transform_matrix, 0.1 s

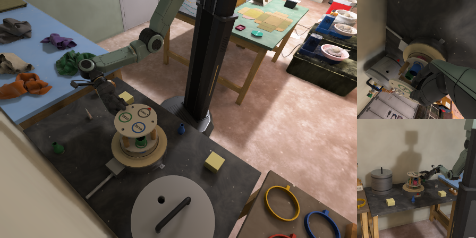R 588 328 233, -31 91 26, -8 25 -97, 2, tips 20 43 148, 31 65 149, 9 65 149, -13 52 67. Base. Camera 696 855 816, -38 -51 -78, -85 52 8
matrix: 0.946 -0.077 -0.315 0.588 0.324 0.245 0.914 0.328 0.007 -0.966 0.257 0.233; gripper: 0.002; thumb: 0.020 0.043 0.148; index: 0.031 0.065 0.149; middle: 0.009 0.065 0.149; ring: -0.013 0.052 0.067
base: 0.000 0.000 0.000

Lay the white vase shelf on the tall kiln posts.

matrix: 0.945 -0.079 -0.318 0.588 0.328 0.248 0.912 0.328 0.007 -0.965 0.260 0.233; gripper: 0.000; thumb: 0.022 0.072 0.136; index: 0.030 0.059 0.147; middle: 0.008 0.057 0.146
